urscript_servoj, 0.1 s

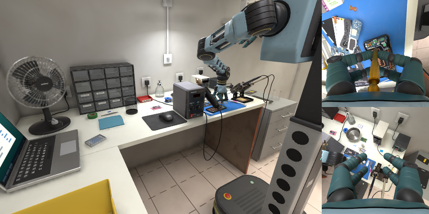R joints 74 80 -59 134 79 -68 121, 470 -221 1169, 58 27 -77, 42 -91 0, 35, tips 19 -26 131, 19 26 131, -19 26 131, -19 -26 131. L joints 68 6 -111 72 -105 62 -120, 423 -7 788, -1 0 -100, -97 24 0, 5, tips 19 10 109, 19 -11 109, -19 -6 108, -19 6 107. Torso joints 784. Base. Camera -353 844 1214, 82 -41 -39, -46 -89 -2
servoj([1.2852, 1.3990, -1.0241, 2.3344, 1.3811, -1.1836, 2.1047]) # right
rq_move(176) # right
set_thumb([0.019, -0.026, 0.131]) # right
set_index([0.019, 0.026, 0.131]) # right
set_middle([-0.019, 0.026, 0.131]) # right
set_ring([-0.019, -0.026, 0.131]) # right
servoj([1.1856, 0.1118, -1.9422, 1.2540, -1.8393, 1.0750, -2.0967]) # left
rq_move(244) # left
set_thumb([0.019, 0.010, 0.109]) # left
set_index([0.019, -0.011, 0.109]) # left
set_middle([-0.019, -0.006, 0.108]) # left
set_ring([-0.019, 0.006, 0.107]) # left
set_torso([0.784])
set_base([0.000, 0.000, 0.0000])

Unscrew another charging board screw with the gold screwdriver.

servoj([1.2846, 1.3998, -1.0243, 2.3334, 1.3813, -1.1818, 2.1035]) # right
rq_move(177) # right
set_thumb([0.019, -0.025, 0.131]) # right
set_ring([-0.019, -0.027, 0.131]) # right
servoj([1.1491, 0.1357, -1.9050, 1.3059, -1.9128, 1.1114, -1.3924]) # left
rq_move(255) # left
set_thumb([0.019, 0.005, 0.106]) # left
set_index([0.019, -0.003, 0.104]) # left
set_middle([-0.019, -0.001, 0.104]) # left
set_ring([-0.019, 0.001, 0.104]) # left
set_base([0.000, 0.000, -0.0002])
